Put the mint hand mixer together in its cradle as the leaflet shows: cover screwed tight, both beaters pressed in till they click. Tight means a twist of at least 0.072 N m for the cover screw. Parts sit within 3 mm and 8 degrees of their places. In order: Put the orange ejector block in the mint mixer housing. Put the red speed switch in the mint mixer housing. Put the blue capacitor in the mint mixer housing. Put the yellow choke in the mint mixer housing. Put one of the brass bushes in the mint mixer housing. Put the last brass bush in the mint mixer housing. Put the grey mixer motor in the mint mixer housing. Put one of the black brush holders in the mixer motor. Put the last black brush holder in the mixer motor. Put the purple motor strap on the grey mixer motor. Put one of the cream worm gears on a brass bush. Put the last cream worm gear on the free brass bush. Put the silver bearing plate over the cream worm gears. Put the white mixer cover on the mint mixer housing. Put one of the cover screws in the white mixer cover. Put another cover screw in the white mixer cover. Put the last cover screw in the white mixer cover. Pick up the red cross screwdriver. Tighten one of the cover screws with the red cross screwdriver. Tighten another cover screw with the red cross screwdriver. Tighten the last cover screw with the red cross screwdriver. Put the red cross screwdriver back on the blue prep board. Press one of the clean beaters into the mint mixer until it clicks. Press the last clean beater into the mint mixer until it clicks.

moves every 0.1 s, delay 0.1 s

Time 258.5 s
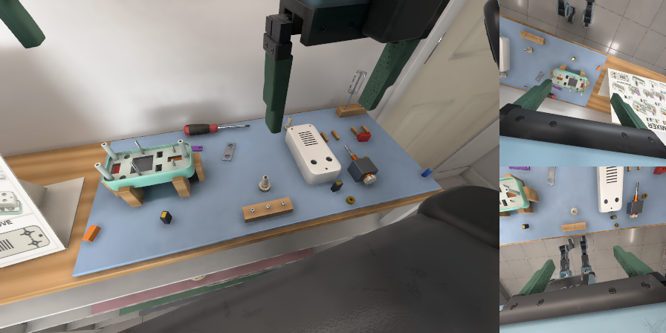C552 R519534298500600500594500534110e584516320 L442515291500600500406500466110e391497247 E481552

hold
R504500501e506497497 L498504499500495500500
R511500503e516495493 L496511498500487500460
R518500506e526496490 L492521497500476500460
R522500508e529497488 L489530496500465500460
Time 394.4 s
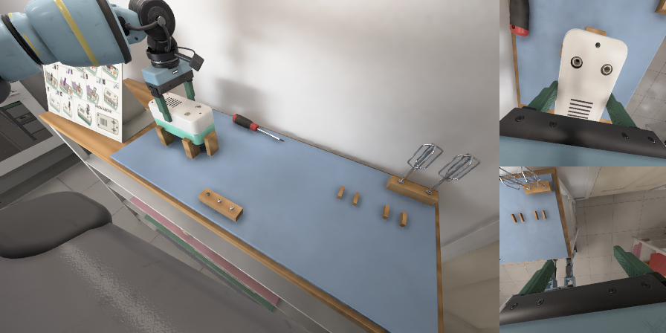C548 R610535266500600500591500459110e631516200 L450576374501600500449501414084e396526319 E525548

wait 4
L501500499
L501501499
L500502500
L500503500
hold
L500500500
hold
hold
hold
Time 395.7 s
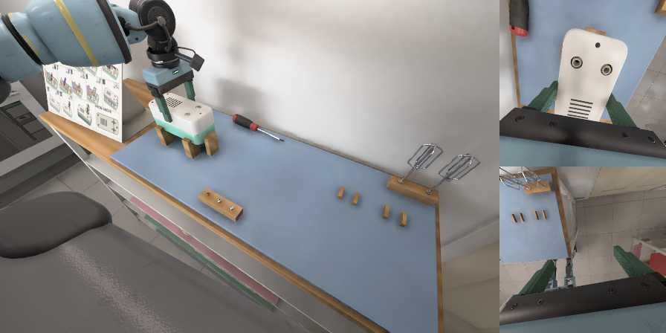C548 R610535266500600500591500459110e631516200 L450576374501600501449501414084e396526319 E525548

hold
hold
L500500500500500500522
hold
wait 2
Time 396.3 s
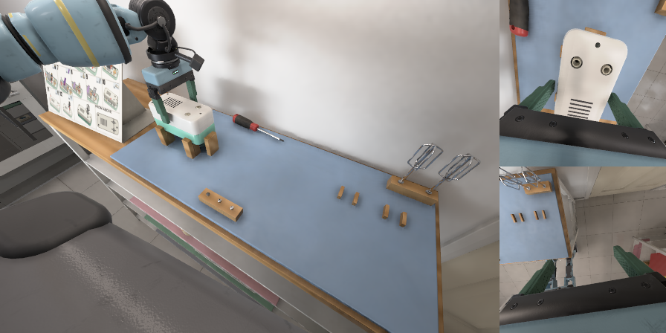C548 R610535266500600500591500459110e631516200 L450576374500600500449501414106e396526319 E525548

hold
L500497500
L500492500
L502484498500501500500
L504477494500503500460
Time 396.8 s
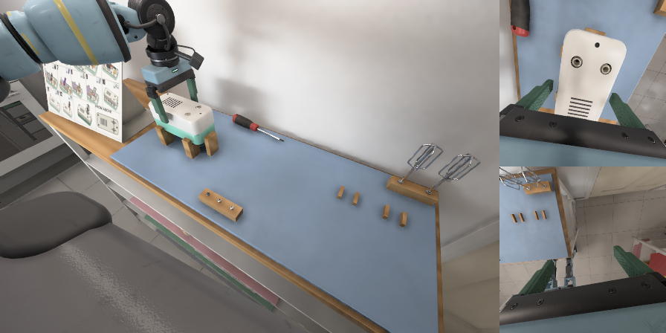C548 R610535266500600500591500459110e631516200 L450573374500600500449501414106e396525319 E525548

L509476486500507500460
L515479477500511500460
L521486465500516500460
L527492455500521500460
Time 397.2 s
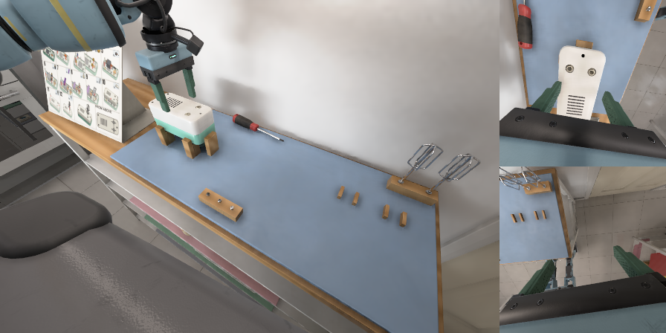C548 R610535266500600500591500459110e631516200 L455564366501600501438501421063e396522317 E525548

L531499449499524500467e501495499
L533505446499525500500e505494501
L533512446499525500500e507496503
L532516446499525500500e513497506
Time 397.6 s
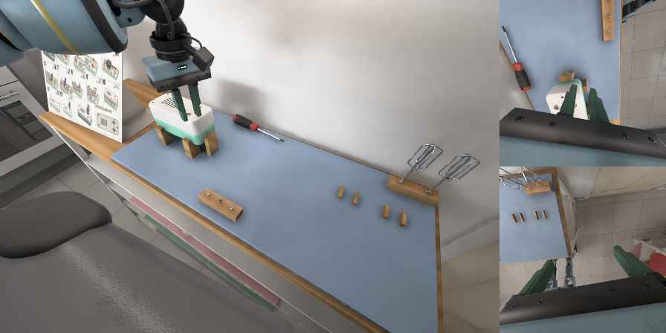C548 R610535266500600500591500459110e631516200 L469565344500600501414501448023e397520318 E525548

L531520447499524500500
L531524448499524500500
L529527453499522499500
L526530458499519499500
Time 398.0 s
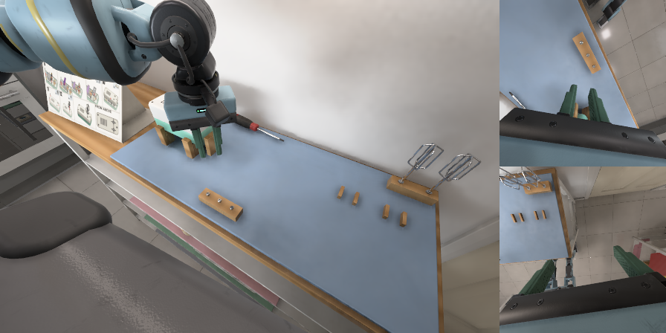C548 R610535266500600500591500459110e631516200 L482573322499600501402500482023e407520322 E525548

L519532468499515500500e525506511
L512531478499510500500e520507508
L507526488499505499500e512508505
L502520496
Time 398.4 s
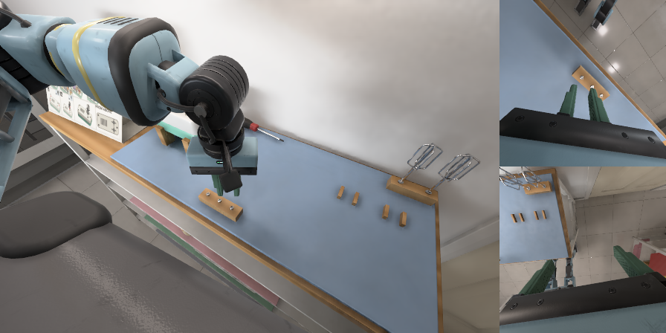C548 R610535266500600500591500459110e631516200 L490587310499600500400499501023e415523326 E525548

L500511500
L500505500500500500500
hold
hold
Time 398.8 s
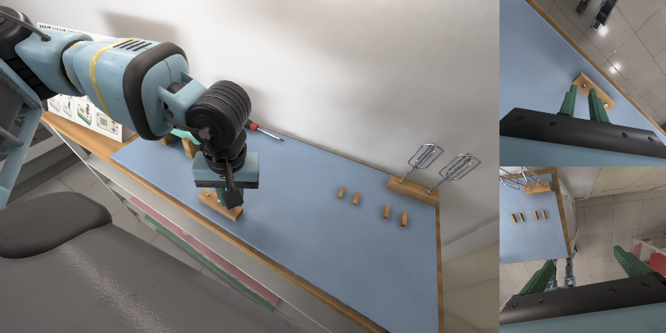C548 R610535266500600500591500459110e631516200 L490591309500600500400500502023e416525327 E525548

L499506500
L498512501501500500500
L499513501
L500511500
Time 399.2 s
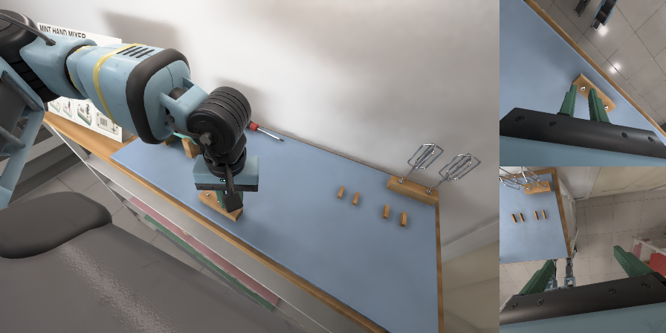C548 R610535266500600500591500459110e631516200 L490594310500600501400500502023e416527327 E525548

L500507500
hold
hold
L500500500500500499477
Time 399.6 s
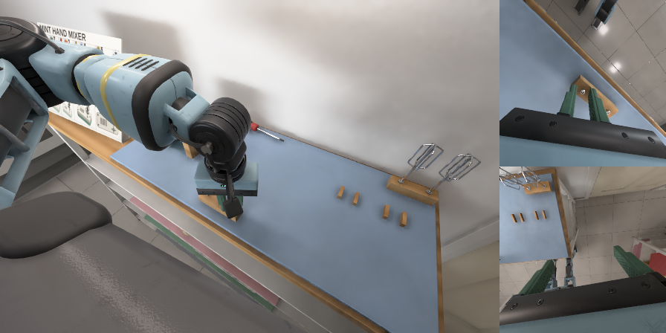C548 R610535266500600500591500459110e631516200 L490597310500600501400500502023e416528327 E525548

hold
L500500500500500500500
hold
hold
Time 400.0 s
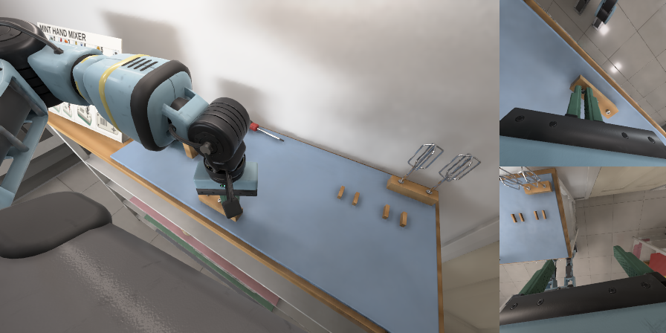C548 R610535266500600500591500459110e631516200 L490597310500600501400500502008e416528327 E525548

hold
L500494500
L499488500
L497481504500498500500
L493475509500495500500
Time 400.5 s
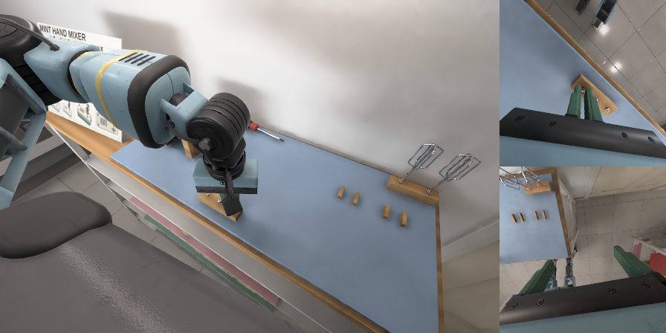C548 R610535266500600500591500459110e631516200 L489593310500600501400500502008e414526326 E525548

L485469519500490500500
L476467528500485500500e470490486
L469467536500480500500e466492483
L465469541500478501500e467496483
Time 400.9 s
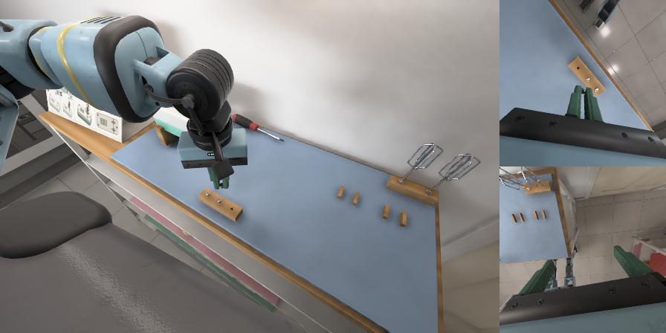C548 R610535266500600500591500459110e631516200 L481580319501600501401501484008e402522321 E525548

L463473544500477501500e471500484
L463474545500476501500e476501486
L462477546500475501500e481501488
L461478547501475501500e485501490
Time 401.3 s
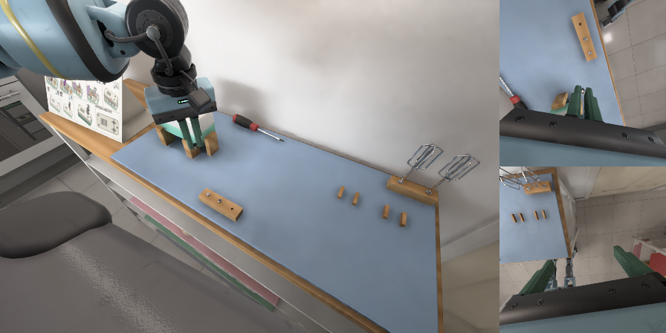C548 R610535266500600500591500459110e631516200 L465568338501600500413501450008e391523314 E525548

L460481548501474501500e490501493
L460483548500474501500e495499496
L460486548500474501500e499499499
L461490547501475501500e502499501
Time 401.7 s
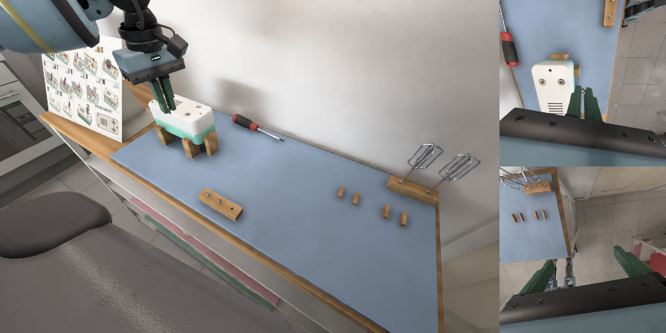C548 R610535266500600500591500459110e631516200 L448559358501600500438500421008e388523312 E525548

L465497543501477501500e505499503
L470502537501480501500e506499504
L478509527501486501500
L486516517501491501500
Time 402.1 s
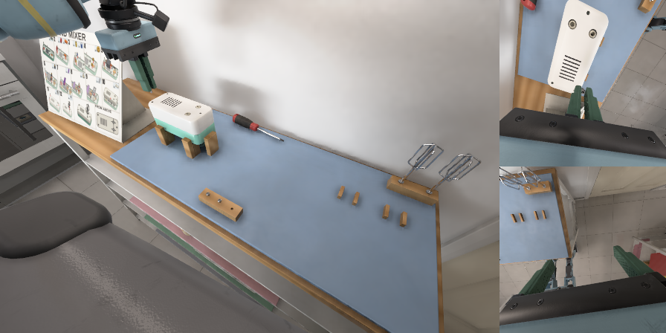C548 R610535266500600500591500459110e631516200 L433558375501600500467500406008e390523314 E525548

L494518509
L499515504
L500509501
L500504500
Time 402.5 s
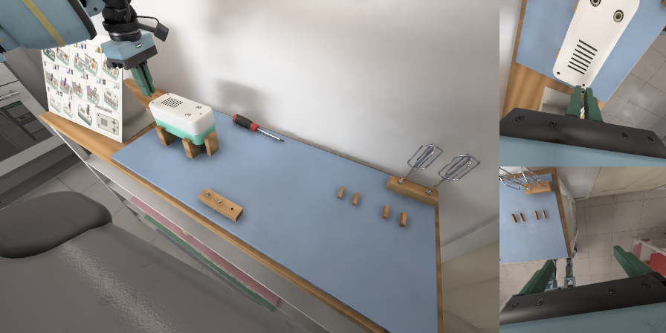C548 R610535266500600500591500459110e631516200 L430565378500600500472500404008e390525314 E525548

hold
hold
hold
L501501499
L501503499
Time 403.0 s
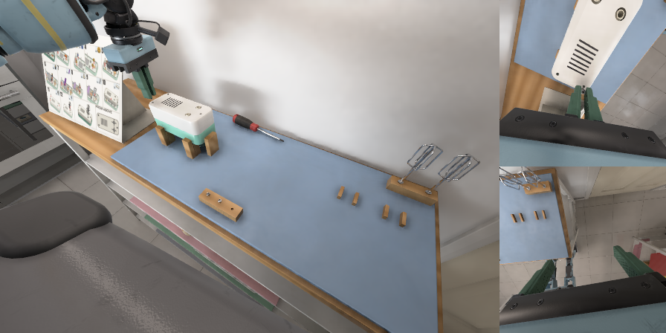C548 R610535266500600500591500459110e631516200 L431566378500600500472500404008e389525314 E525548

L500505499
L500505500
L500505500
L500505500
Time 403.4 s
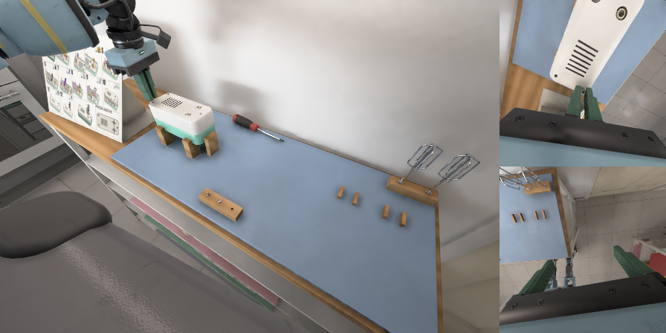C548 R610535266500600500591500459110e631516200 L431568378500600500472500404008e389526314 E525548

L500505500
L500504500
hold
hold
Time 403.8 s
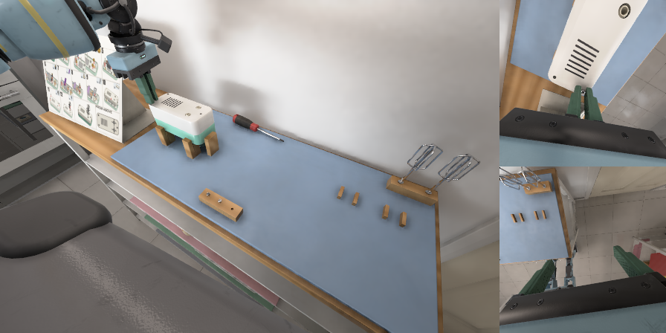C548 R610535266500600500591500459110e631516200 L431569378500600500472500404008e389527314 E525548

hold
L500500500500500500515
L500500500500500500510
hold
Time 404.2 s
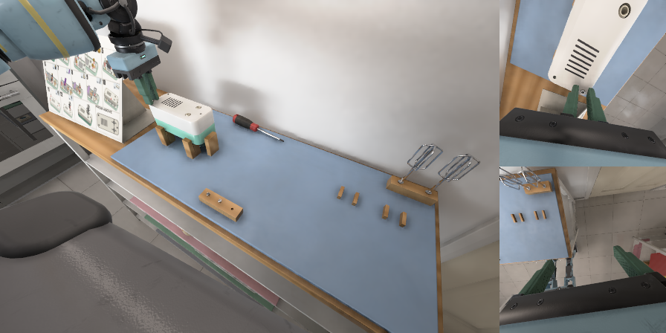C548 R610535266500600500591500459110e631516200 L431569378500600500472500404023e389527314 E525548

hold
hold
hold
hold
hold
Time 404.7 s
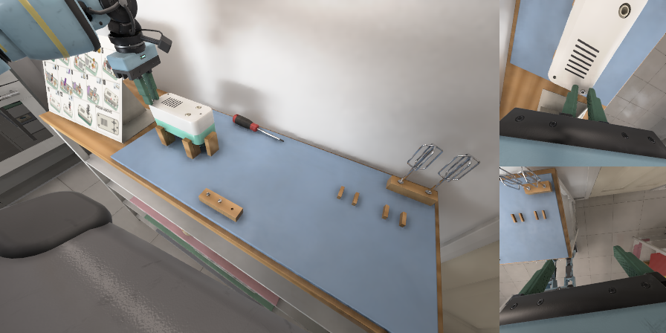C548 R610535266500600500591500459110e631516200 L431569378500600500472500404018e389527314 E525548

L500497500
L500492499
L503487496500501500500
L508483492500504500500
L515484482500508500505
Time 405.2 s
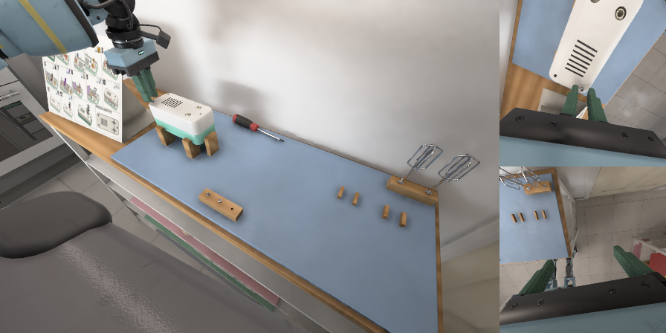C548 R610535266500600500591500459110e631516200 L431565377500600500471500404018e389525314 E525548

L524488471500514500500
L531495461500518500500e495496495
L537501454499521500500e497495496
L539506450499523500500
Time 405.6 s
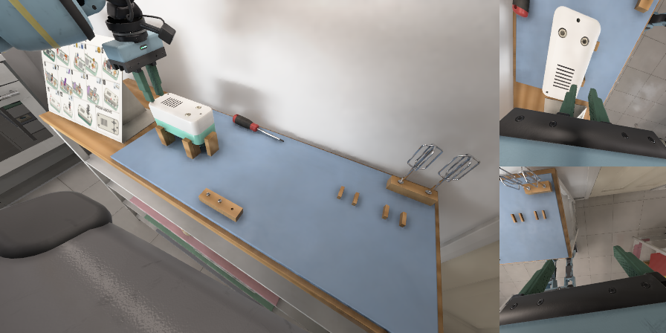C548 R610535266500600500591500459110e631516200 L443561363500600501450501413023e387523312 E525548

L540510450499524499500
L540515451499523499500
L539518451499523500500
L539520451499523500500e516495510
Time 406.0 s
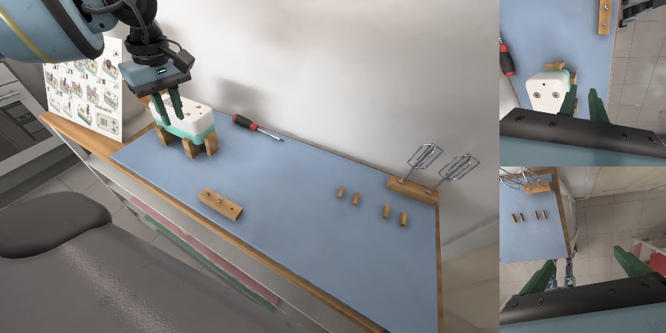C548 R610535266500600500591500459110e631516200 L460566342500600501423501436023e390524314 E525548

L538523452499522499500e521495512
L536527455499521499500e525497514
L532530459499519499500
L526530467499515500500
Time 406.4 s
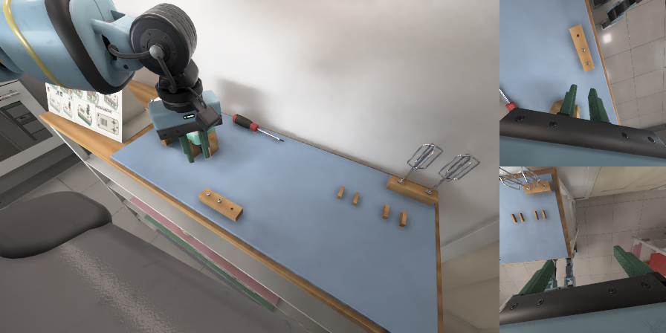C548 R610535266500600500591500459110e631516200 L476577323500600501407500463023e400522320 E525548

L518530478499510500500
L510527488499506499500
L504521494
L501513498
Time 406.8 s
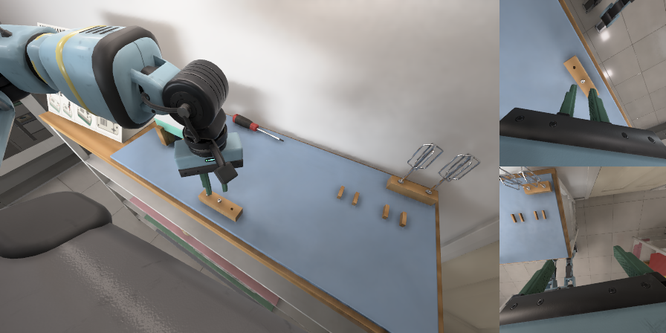C548 R610535266500600500591500459110e631516200 L482589314500600500403500476023e406526324 E525548

L500506500
hold
hold
hold
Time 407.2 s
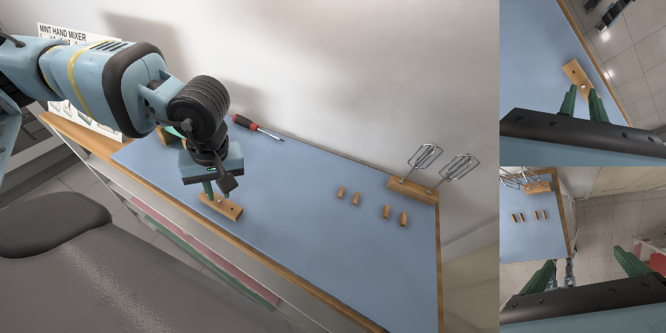C548 R610535266500600500591500459110e631516200 L482591314500600500403500476023e406527324 E525548

L500506501500500501500
L499513501e502503502
L499514501500499501500e503504502
L500512500e503502501
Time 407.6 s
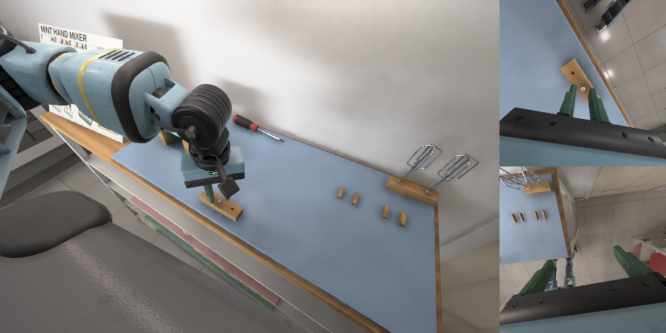C548 R611536266500600501591500459110e631516200 L482597315499600500403499476023e407529325 E525548

L500508499e502502501
L500501500e500501500
hold
hold
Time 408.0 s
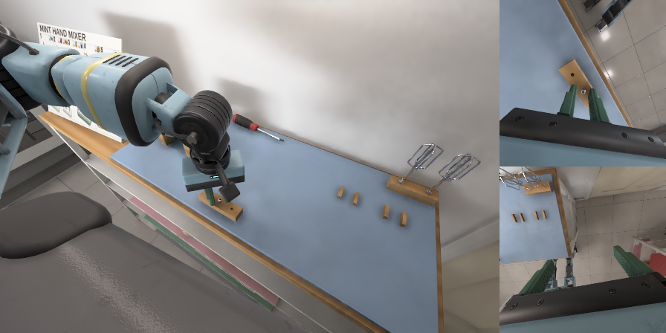C548 R610534266500600500591500459110e631516200 L482597314499600500403499476023e408528325 E525548

L500499500500500500477
L500500500
hold
hold
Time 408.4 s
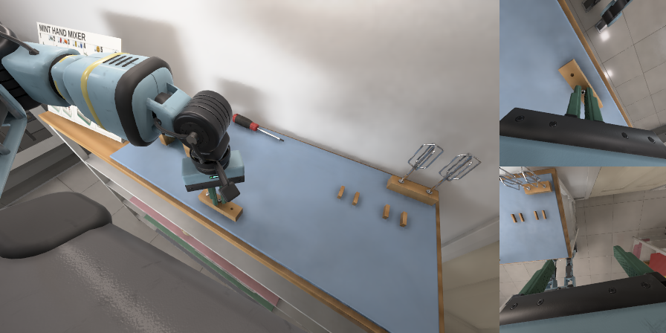C548 R610534266500600500591500459110e631516200 L482597314499600500403499476008e408528325 E525548

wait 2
L500495500
L500488501
L498479503500499500500
L496473508500496500500
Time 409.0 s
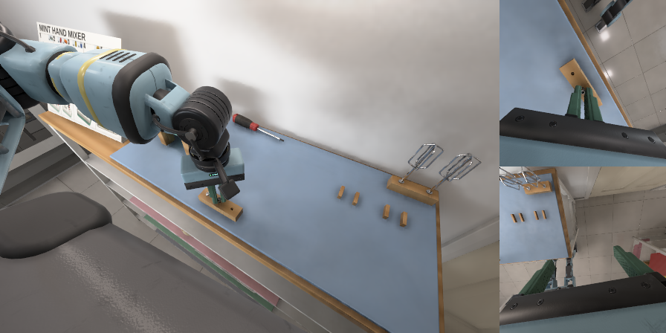C548 R610534266500600500591500459110e631516200 L482593315499600500403499475008e406526324 E525548

L490466518500491500500
L484462529500486500500
L479462539500482500500e480489487
L475466545501479500500
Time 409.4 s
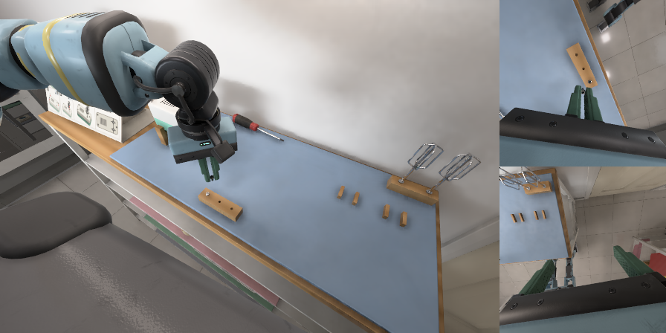C548 R610534266500600500591500459110e631516200 L477578324499600500408499460008e399522319 E525548

L472470548501476500500
L471474550501475501500
L471477551501475501500
L471480552501474501500e499496498
